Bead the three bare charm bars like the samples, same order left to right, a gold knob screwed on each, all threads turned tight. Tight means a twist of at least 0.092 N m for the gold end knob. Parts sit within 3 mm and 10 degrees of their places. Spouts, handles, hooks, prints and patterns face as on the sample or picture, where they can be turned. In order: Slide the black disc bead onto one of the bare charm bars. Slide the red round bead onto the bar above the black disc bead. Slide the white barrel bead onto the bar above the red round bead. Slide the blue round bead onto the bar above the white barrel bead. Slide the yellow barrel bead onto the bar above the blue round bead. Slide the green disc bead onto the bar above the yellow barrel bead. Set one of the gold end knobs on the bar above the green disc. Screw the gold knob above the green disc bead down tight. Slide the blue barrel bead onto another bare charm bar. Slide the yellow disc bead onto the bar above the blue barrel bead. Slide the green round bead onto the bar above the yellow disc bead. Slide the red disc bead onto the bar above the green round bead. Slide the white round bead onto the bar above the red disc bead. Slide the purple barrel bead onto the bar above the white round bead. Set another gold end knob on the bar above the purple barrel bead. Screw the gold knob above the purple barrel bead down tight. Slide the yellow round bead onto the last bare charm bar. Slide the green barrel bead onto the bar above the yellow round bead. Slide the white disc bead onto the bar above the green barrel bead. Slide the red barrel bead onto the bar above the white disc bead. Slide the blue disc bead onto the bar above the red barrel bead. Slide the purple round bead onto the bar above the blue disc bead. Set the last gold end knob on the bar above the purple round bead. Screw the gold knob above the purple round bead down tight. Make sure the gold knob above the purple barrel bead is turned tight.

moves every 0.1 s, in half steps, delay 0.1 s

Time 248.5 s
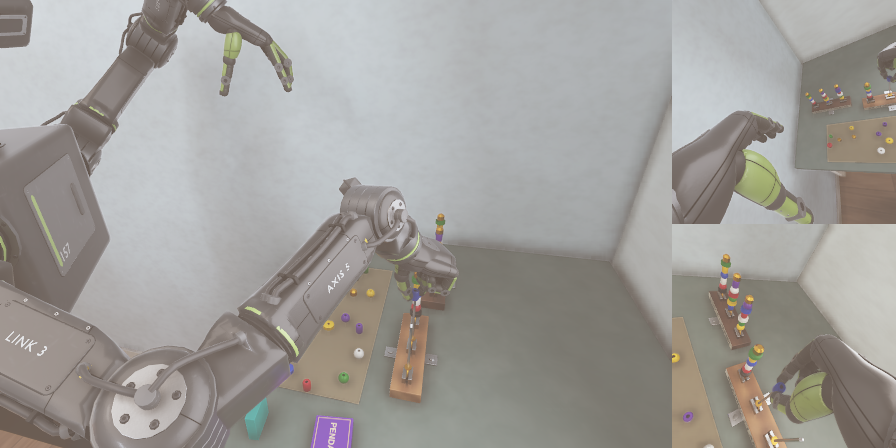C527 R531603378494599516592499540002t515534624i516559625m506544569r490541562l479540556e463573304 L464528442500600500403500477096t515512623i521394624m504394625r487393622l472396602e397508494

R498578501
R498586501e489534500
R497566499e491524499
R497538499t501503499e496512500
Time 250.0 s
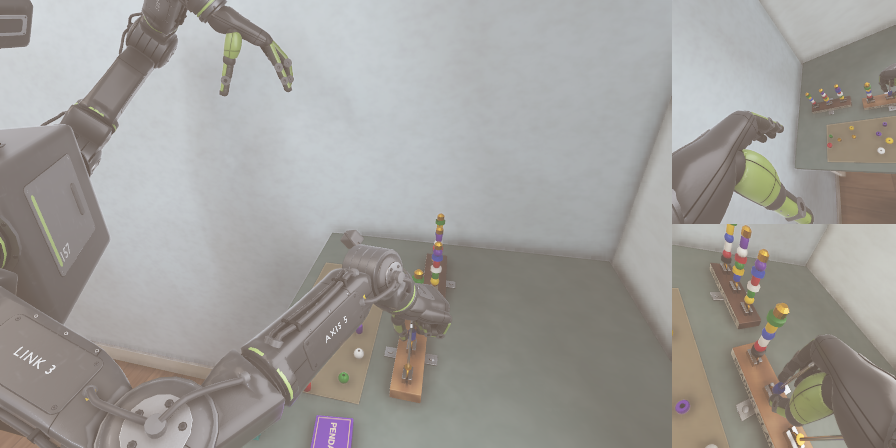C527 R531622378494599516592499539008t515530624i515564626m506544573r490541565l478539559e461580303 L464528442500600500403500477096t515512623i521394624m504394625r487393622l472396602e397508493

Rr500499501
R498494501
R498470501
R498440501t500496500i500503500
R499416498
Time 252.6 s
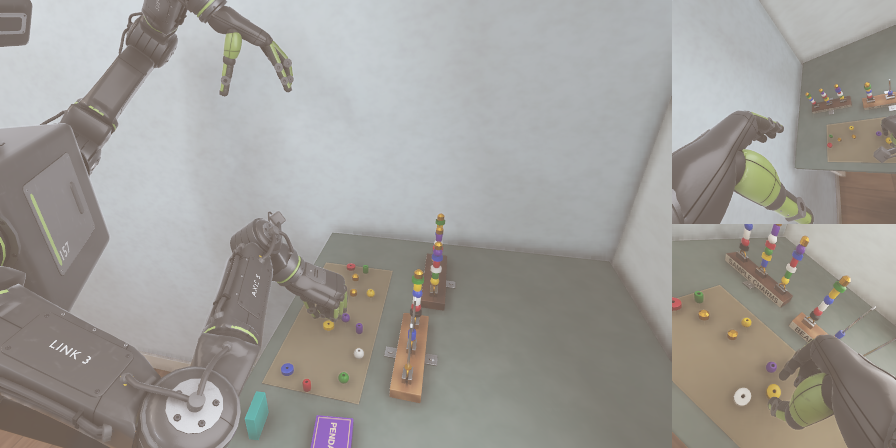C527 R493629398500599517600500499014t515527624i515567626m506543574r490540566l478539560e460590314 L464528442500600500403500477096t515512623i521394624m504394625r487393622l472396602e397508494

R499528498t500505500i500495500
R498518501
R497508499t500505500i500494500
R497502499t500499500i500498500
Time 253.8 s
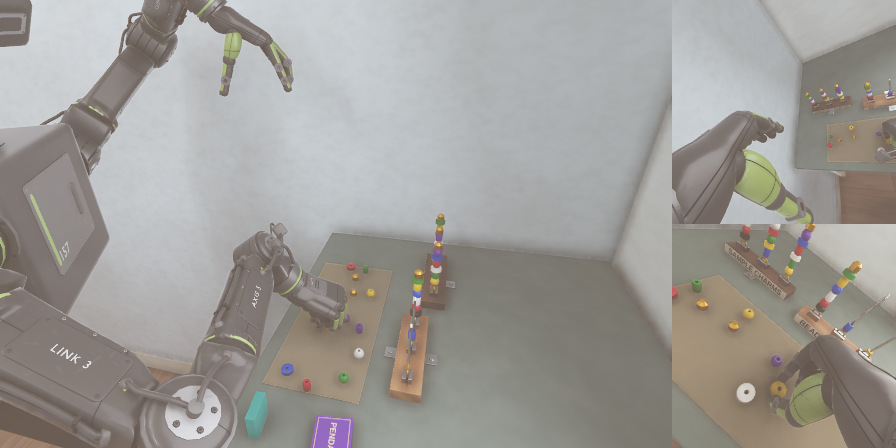C527 R493631398500599517600501500008t515530624i515562626m506544570r491541563l479539557e459591314 L464528442500600500403500477096t515512623i521394624m504394625r487393622l472396602e397508494

R521418488500488500500e518454485
R535410478500482500500e518444474
R547410472500478500500
R556416468501476502500
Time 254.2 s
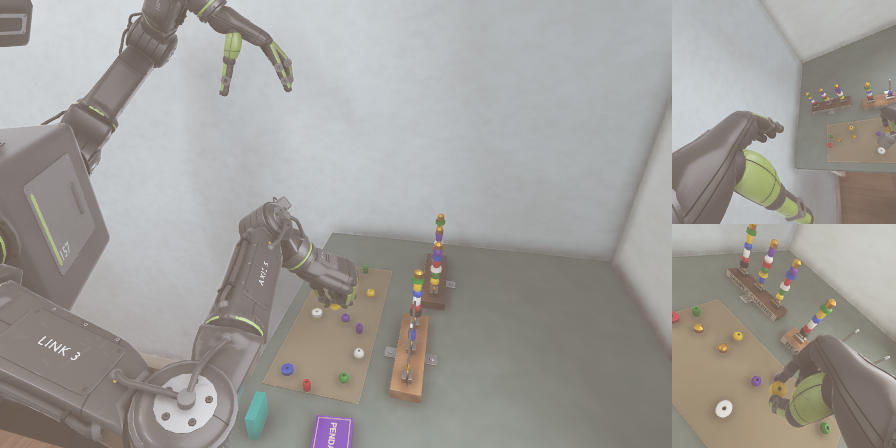C527 R500613394497599517599501512008t515530624i515562626m506544570r491541563l479539557e463581309 L464528442500600500403500477096t515512623i521394624m504394625r487393622l472396602e397508494

R566422465500476500500
R571430461502476499500
R574438459502476499500
R576446458500478500500
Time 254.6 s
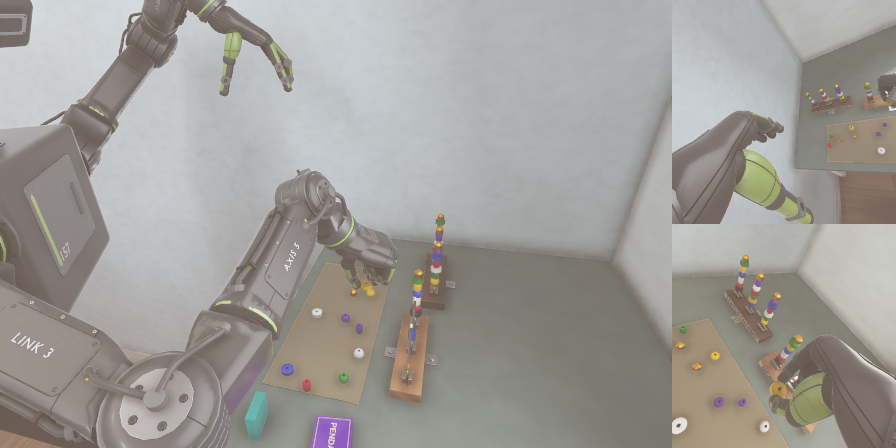C527 R515598386494598517595501530008t515530624i515562626m506544570r491541563l479539557e464572304 L464528442500600500403500477096t515512623i521394624m504394625r487393622l472396602e397508494

R571460461500484500500
R562474466499488498500
R540486476499492498500
R521494488
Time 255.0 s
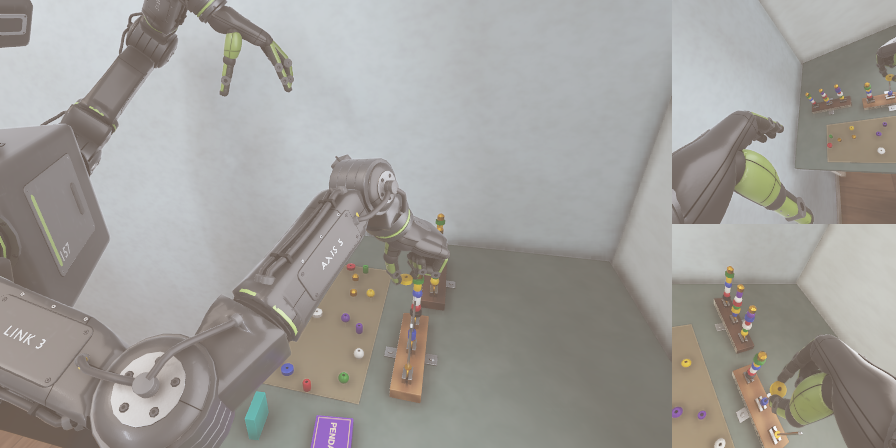C527 R529592379492598516592501539008t515530624i515562626m506544570r491541563l479539557e465568305 L464528442500600500403500477096t515512623i521394624m504394625r487393622l472396602e397508494

R509496495
hold
hold
hold
R500518500
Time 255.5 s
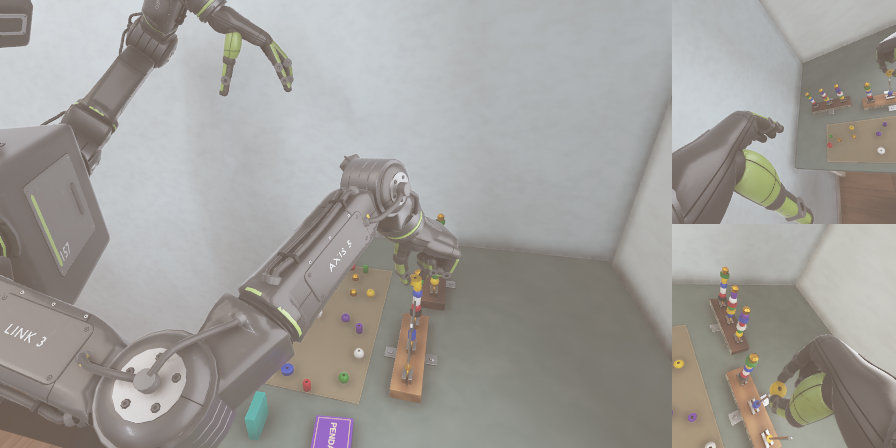C527 R530592378492598516592501539008t515530624i515562626m506544570r491541563l479539557e465568305 L464528442500600500403500477096t515512623i521394624m504394625r487393622l472396602e397508494

R503536501
R503534501
R500520500
R497514499
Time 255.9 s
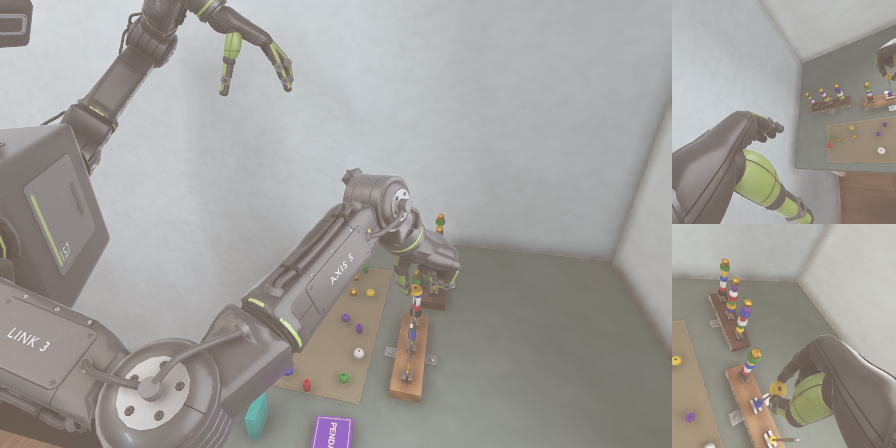C527 R531598378492598516592501539008t515530624i515562626m506544570r491541563l479539557e464571305 L464528442500600500403500477096t515512623i521394624m504394625r487393622l472396602e397508494

R497516499e499502496
R498530501
R498546501
R497562499
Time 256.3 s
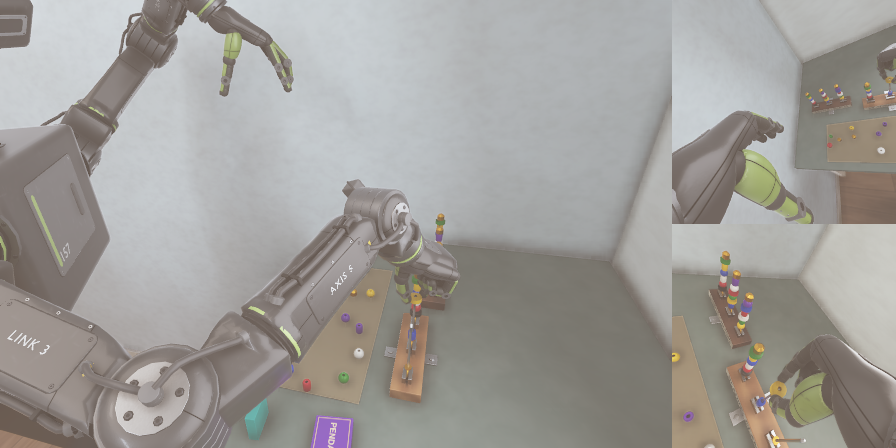C527 R531604379492598516592501539008t515530624i515562626m506544570r491541563l479539557e463574304 L464528442500600500403500477096t515512623i521394624m504394625r487393622l472396602e397508494

R497566499
R497552499
R498530501t501503500i501497499m500500499r500500499l500501499
R498512501t500501500i500499500m500500499l500500499
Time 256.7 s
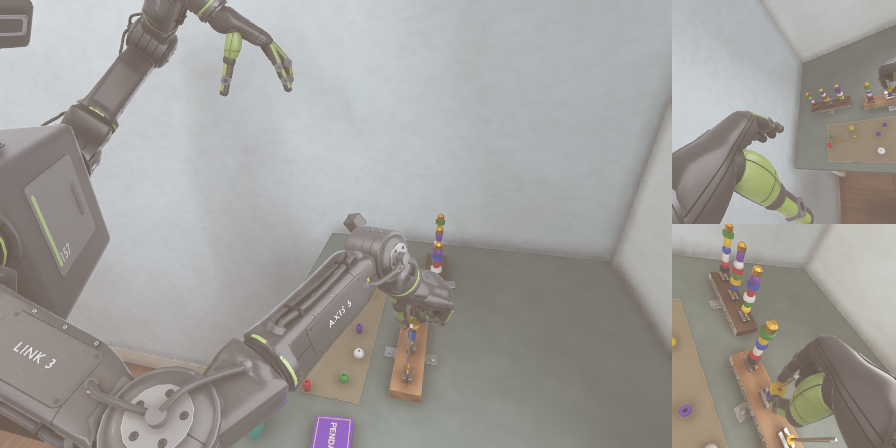C527 R531617378492598516592501539008t515530624i515562626m506544570r491541563l479539557e462579304 L464528442500600500403500477096t515512623i521394624m504394625r487393622l472396602e397508493

Rt500499500i500501500m500500501r500500501l500499500
Rt500497500i499504500m500500501r500500501l500499501
Rt500496500i499504500
hold
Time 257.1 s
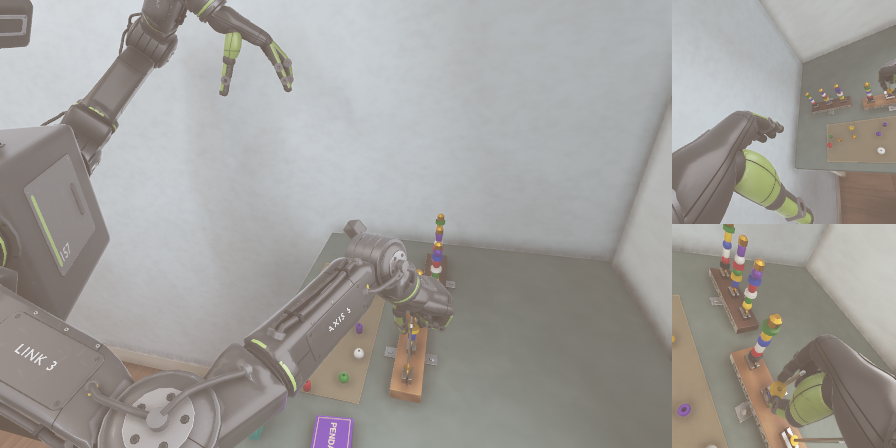C527 R531618378492598516592501539011t515527624i515564626m506544571r491541563l479539557e462579304 L464528442500600500403500477096t515512623i521394624m504394625r487393622l472396602e397508493

Rt500500499i500503500m500500501r500500501l500500501
Rt500501500m500500502r500500502
Rm500500502l500500502
Rm500500502r499500502
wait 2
R497470499m500500501
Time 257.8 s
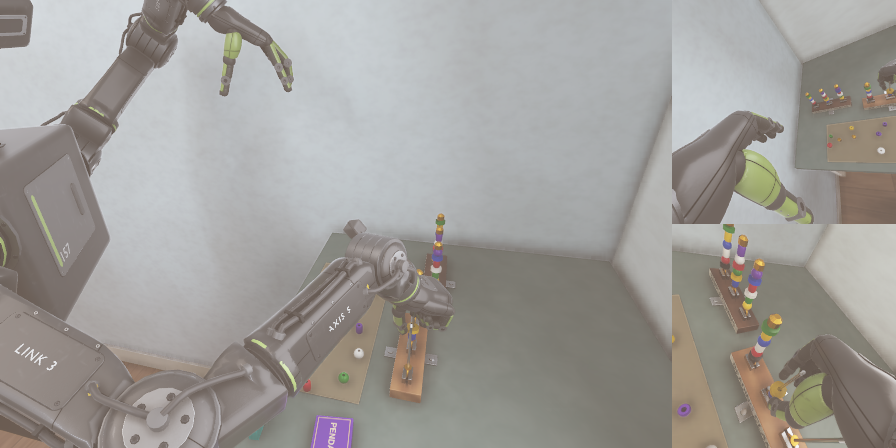C527 R531618378492598516592501539014t515527624i515568626m507544574r490541566l479539559e462579304 L464528442500600500403500477096t515512623i521394624m504394625r487393622l472396602e397508493

R497440499t500501500i500497500
R497416499t500504499i500495499m500500499r500500499l500501499
R492410497t500501500i500498500m499500500r500499500l500501500
R465426487t500501500e496466474
